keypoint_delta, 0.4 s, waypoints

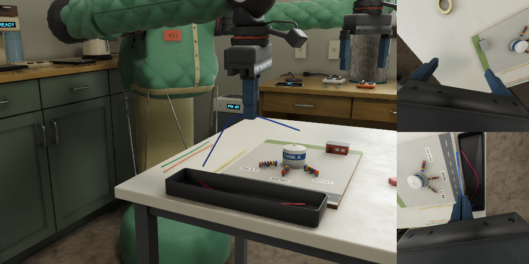R 93 146 694, 2 100 4, -42 4 -91, 2. L 413 88 988, 0 100 0, -93 0 -37, 110. Camera 1048, 0 25 97, 100 1 0

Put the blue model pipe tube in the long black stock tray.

R450501463499500494492499488 L500500500500501500500500500
